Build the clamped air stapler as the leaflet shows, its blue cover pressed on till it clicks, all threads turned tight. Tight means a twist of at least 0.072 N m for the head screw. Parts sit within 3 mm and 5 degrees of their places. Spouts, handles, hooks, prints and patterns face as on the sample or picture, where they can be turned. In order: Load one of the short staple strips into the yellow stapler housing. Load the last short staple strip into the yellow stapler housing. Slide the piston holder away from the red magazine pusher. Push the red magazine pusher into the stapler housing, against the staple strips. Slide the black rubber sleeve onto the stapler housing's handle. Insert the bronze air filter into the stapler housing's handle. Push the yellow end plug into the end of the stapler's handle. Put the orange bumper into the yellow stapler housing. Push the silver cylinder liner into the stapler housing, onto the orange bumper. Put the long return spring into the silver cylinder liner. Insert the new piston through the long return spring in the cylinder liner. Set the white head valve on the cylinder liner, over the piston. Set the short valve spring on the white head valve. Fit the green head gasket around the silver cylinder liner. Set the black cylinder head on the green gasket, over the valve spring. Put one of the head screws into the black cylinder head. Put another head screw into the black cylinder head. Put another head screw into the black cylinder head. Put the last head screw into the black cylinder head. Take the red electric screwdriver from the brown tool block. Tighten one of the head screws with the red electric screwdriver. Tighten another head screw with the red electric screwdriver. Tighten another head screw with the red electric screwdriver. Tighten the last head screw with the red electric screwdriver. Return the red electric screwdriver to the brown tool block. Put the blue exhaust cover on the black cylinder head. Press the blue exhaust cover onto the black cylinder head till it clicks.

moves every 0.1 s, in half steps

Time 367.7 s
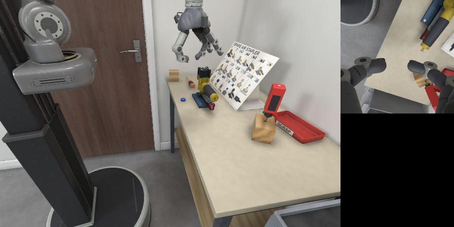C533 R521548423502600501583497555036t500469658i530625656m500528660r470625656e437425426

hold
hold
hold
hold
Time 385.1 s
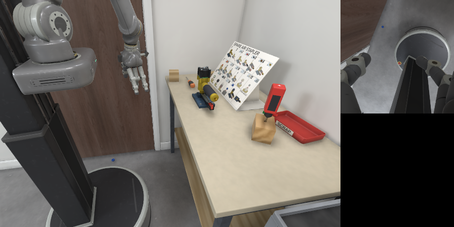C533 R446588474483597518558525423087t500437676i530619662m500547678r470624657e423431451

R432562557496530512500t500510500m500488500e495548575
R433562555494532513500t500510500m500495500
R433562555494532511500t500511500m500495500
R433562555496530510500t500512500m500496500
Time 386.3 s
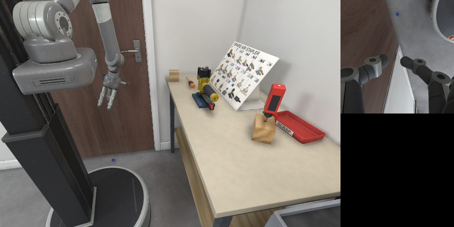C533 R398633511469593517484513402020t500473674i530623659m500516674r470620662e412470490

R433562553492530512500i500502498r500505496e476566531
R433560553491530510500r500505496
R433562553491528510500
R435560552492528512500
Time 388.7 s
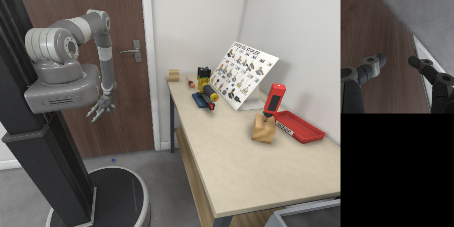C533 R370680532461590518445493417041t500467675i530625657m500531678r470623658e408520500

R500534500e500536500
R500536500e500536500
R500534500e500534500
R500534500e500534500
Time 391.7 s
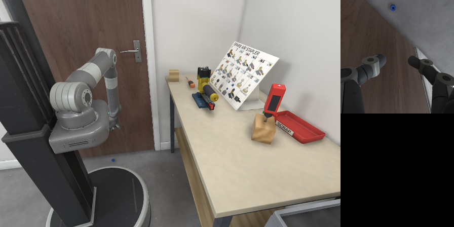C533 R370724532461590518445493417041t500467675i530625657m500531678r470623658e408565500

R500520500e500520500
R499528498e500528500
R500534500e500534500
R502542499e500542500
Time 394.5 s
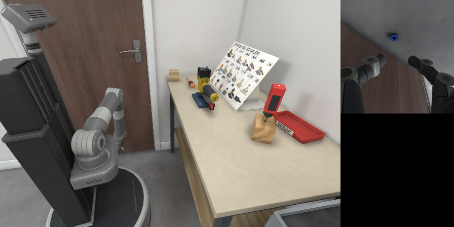C533 R370786532461590518445493417041t500467675i530625657m500531678r470623658e408626500

R499530498e502530499
R500520500e499520498
R500510500
hold
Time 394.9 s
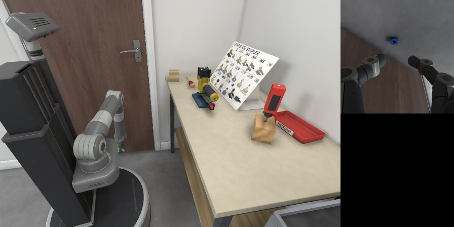C533 R370789532461590518445493417041t500467675i530625657m500531678r470623658e408630500

hold
hold
hold
hold
R497510503501500504500
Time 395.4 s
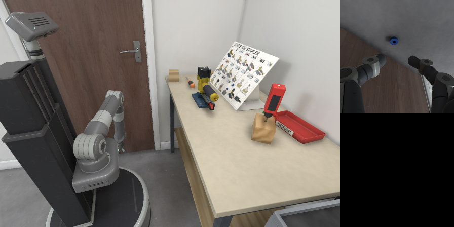C533 R370789533461590519445493417041t500467675i530625657m500531678r470623658e408630500

R493520505504502509500
R490530508509502516500
R488534513512502519500
R486540514513502521500
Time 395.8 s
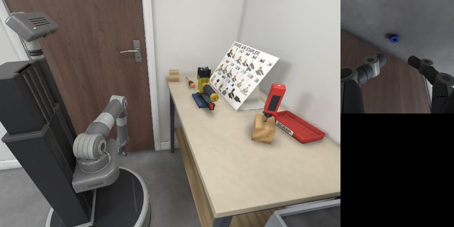C533 R367796535451584524445492417041t500467675i530625657m500531678r470623658e412640501

R484540513513502523500
R485540512513502521500
R487534511512502519500
R491526510510502515500
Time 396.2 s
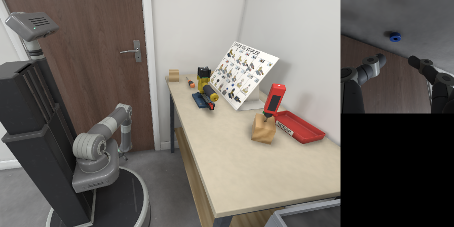C533 R363804538440573532445491417041t500467675i530625657m500531678r470623658e419655499

R494518507506502510500
hold
R498502501
hold
hold
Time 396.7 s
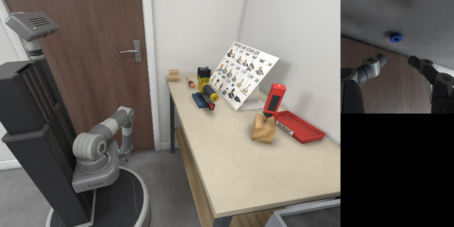C533 R363805538438571533445490417041t500467675i530625657m500531678r470623658e420660498

R491514506
R480530510
R474540510e466540496
R477538513e460540497
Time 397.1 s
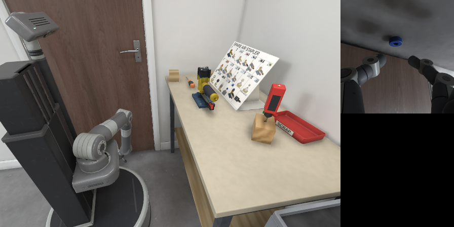C533 R359811540437571533445490417041t500466675i530625657m500531678r470623658e416666498

R487526510e469526497
R495510504
hold
hold
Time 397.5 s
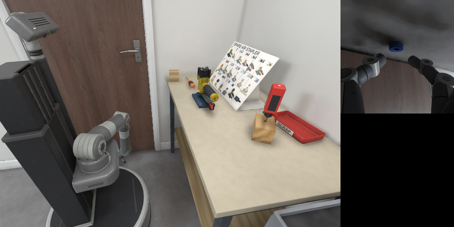C533 R357814541438571533445490417041t500466675i530625657m500531678r470623658e412670497

R501500497
Re490500502
Re475498503
Re463498504
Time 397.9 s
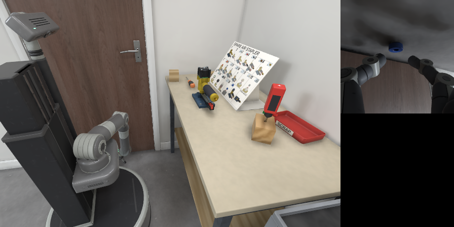C533 R357815541438571533445490417041t500466675i530625657m500531678r470623658e410669498

Re465500503
R498504501499500498500
R498508501498500494500
R498510501499500492500
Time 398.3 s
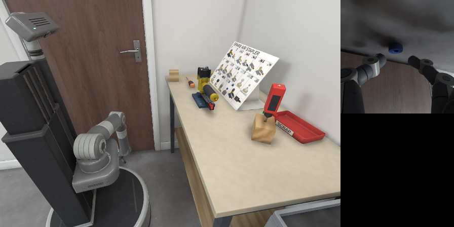C533 R357815541439572533445491417041t500466675i530625657m500531678r470623658e404669498

R498510501499500492500
R498512501497500493500
R498514501498500494500
R499514498499500496500
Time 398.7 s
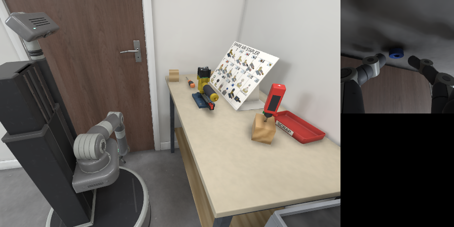C533 R357818541443576532444492417041t500466675i530625657m500531678r470623658e402670498

R499512498
R500508500
R499508498t500499501
Rt500498502
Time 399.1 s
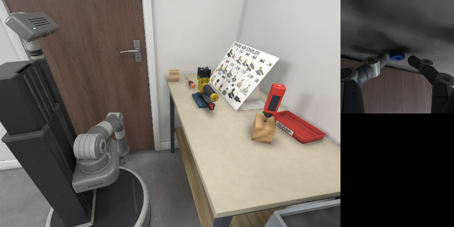C533 R357819542443576532444493417040t500468675i530625657m500531678r470623658e401670497

Rt500497502
hold
R499506496t500496502
R500506496499500498500t500495502
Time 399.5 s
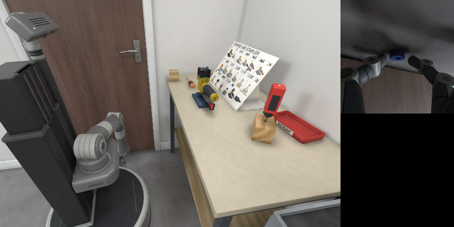C533 R357819542444576532444494417039t500468675i530625657m500531678r470623658e402670498

R500506496
R500504496500500500500
R500504496500500500500t500495501e493502499
R503504497t500495501
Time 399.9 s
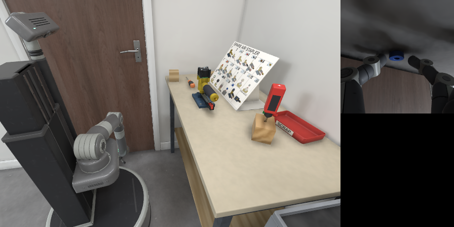C533 R357819541444576534444495417040t500468676i530625657m500531678r470623658e401670498

R503502497499500498500t500495501
Rt500495501
R501502497500500500500
Rt500503500m500497500
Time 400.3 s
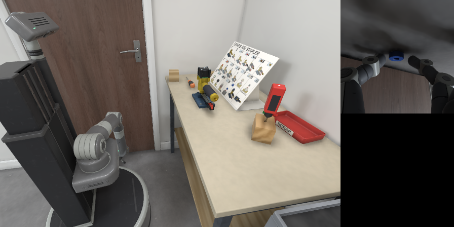C533 R357819541445576534444496417042t500466676i530625657m500531678r470623658e400670498

R500502500t500505500m500496501
Rt500506500
Rt500506499m500495500
Rt500507500m500494500
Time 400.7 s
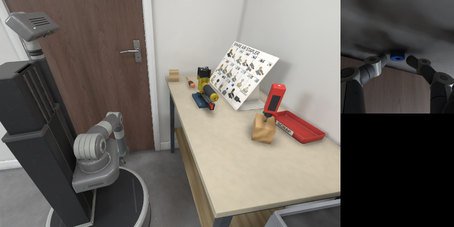C533 R357819541445576534444497417034t500470676i530625657m500527678r470623658e400670498

Rm500494500
Rt500506500m500495500
Rt500507499m500494499
Rt500504499i500499501m500496499r500501499
Rt500504498i500495505m500495498r500498501
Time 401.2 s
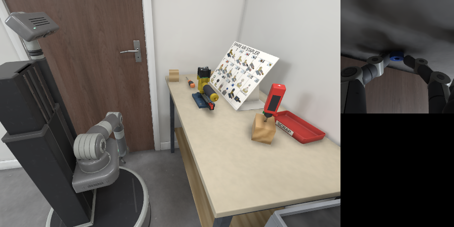C533 R357819541445576534444497417025t500474677i530625657m500522679r470623659e400670498

Ri500493506r500496503
Ri500495505r500497503
Ri500497502
Rr500501499
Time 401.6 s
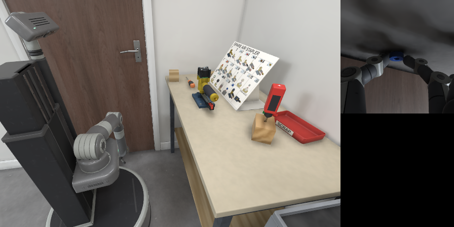C533 R357819541445576534444497417025t500473676i530617664m500521678r470617664e400670498

Ri500498501
Ri500495504r500498501
R499494498t500505499i500493505r500497502
R501486497r500495503
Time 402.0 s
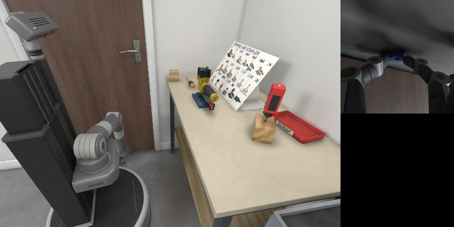C533 R357819541445576534444496417025t500473676i530613666m500522678r470615665e400669498

R502478499t500504499i500497502r500495504
R505476496i500499501r500495503
R511472489r500497502
R517466483r500499500
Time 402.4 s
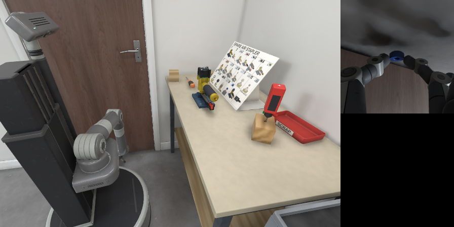C533 R359814539445576534444496417025t500474676i530610668m500522678r470609669e401663499

R519468482i500501499
R516476485
R508486493
hold
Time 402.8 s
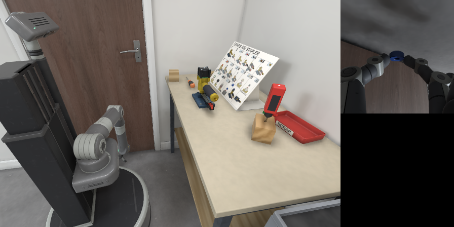C533 R362808536445576534444496417025t500474676i530611668m500522678r470610668e404657500

hold
hold
R500496500
R500488500e494488500
R500478500e494480500
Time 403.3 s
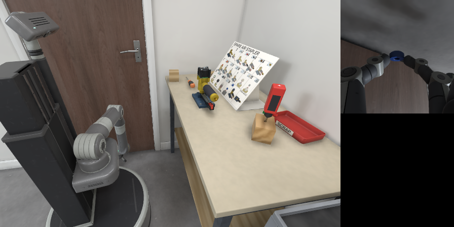C533 R362807536445576534444496417025t500474676i530611667m500522678r470610668e403656500

R500472500e497472499
R500466500e500466500
R500458500e500458500
R500452500e501452502
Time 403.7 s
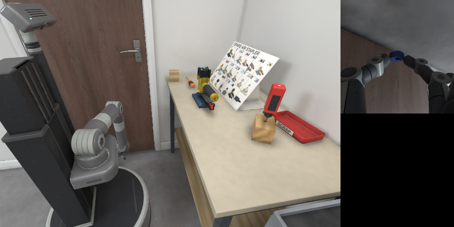C533 R362799536445576534444496417025t500474676i530611667m500522678r470610668e403648500

R500454500e501456502
R500466500e500466500
R500464500e500464500
R500466500e500466500
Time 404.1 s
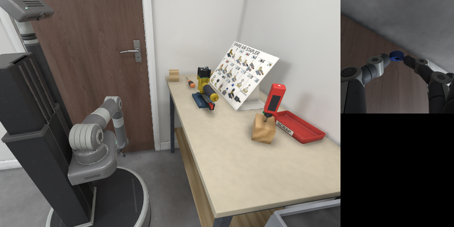C533 R362790536445576534444496417025t500474676i530611667m500522678r470610668e403639500

R500468500e500468500
R500470500e500472500
R500468500e500468500
R500470500e500470500
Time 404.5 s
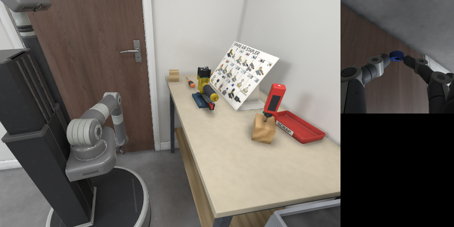C533 R362783537445576534444496417025t500474676i530611667m500522678r470610668e403632501

R500470500e500470500
R500470500e500470500
R500470500e500470500
R500474500e499472498
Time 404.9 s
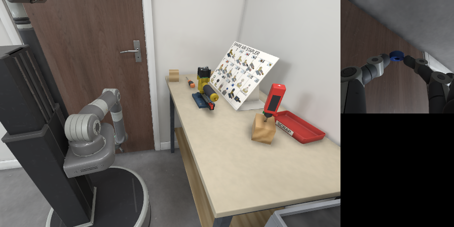C533 R362777537445576534444496417025t500474676i530611667m500522678r470610668e403626501

R500466500e502468499
R499460498e500462500
R500456500e500456500
R500456500e500456500
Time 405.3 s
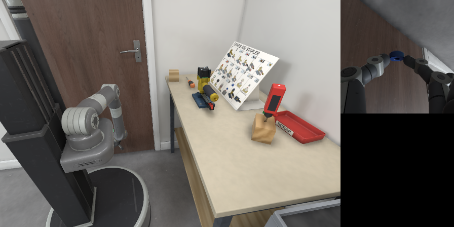C533 R362770536445576534444496417025t500474676i530611667m500522678r470610668e403617500

R500458500e500458500
R500462500e500462500
R500464500e500464500
R500464500e500464500
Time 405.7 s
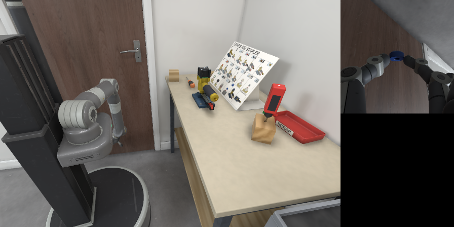C533 R362759537445576534444496417025t500474676i530611667m500522678r470610668e403609500

R500464500e500464500
R500464500e500466500
R500464500e500464500
R500466500e500466500
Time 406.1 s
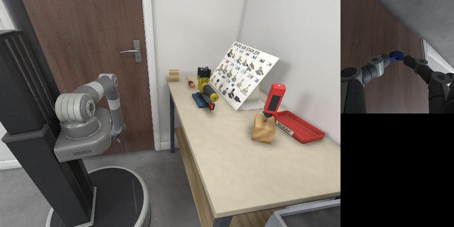C533 R362752537445576534444496417025t500474676i530611667m500522678r470610668e403601500

R500468500e500468500
R500468500e500470500
R500466500e500466500
R500466500e500466500
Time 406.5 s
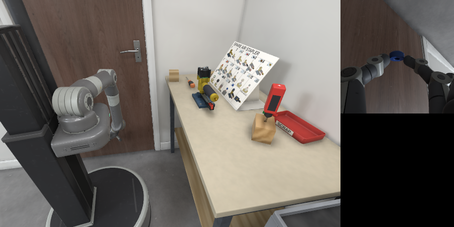C533 R362744537445576534444496417025t500474676i530611667m500522678r470610668e403594500

R499466498e500468500
R499466498e500466500
R500468500e500468500
R500470500e500470500
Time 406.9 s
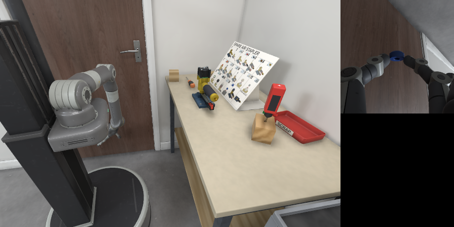C533 R362737536445576534444496417025t500474676i530611667m500522678r470610668e403586501

R500474500e499474498
R500482500e499482498
R500492500
hold
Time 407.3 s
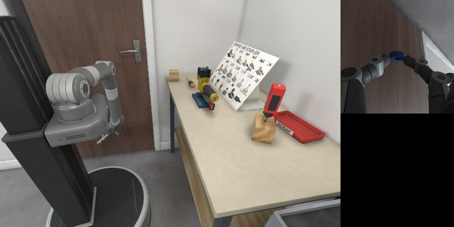C533 R362733536445576534444496417025t500474676i530611667m500522678r470610668e403583500

hold
hold
hold
R513486490502496499500
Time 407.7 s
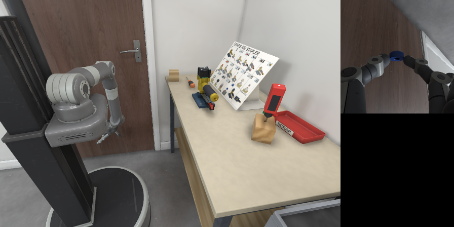C533 R362733536445576534444496417025t500474676i530611667m500522678r470610668e403583500

R526472479505492496500
R541456467510490494500
R549448457514486492500
R558438451514484492500
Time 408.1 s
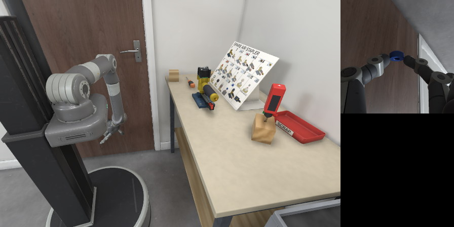C533 R370725530446576535451505413025t500474676i530611667m500522678r470610668e407573501

R563434447515482490500
R565432446515482490500e520438496
R567434445516482491500
R565434446516482491500t500503499i500499501m500494498
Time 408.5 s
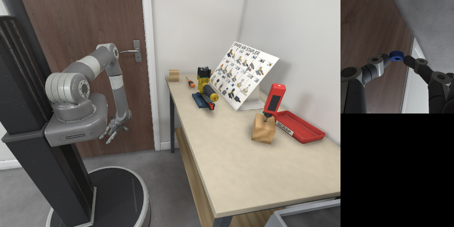C533 R386708516447576537465520408025t500474676i530611667m500522678r470610668e412559500

R564434444515482490500i500498501m500493498
R562432445515480490500r500499501
R565432446515480490500i500498501r500498501
R567432445515482490500i500499501
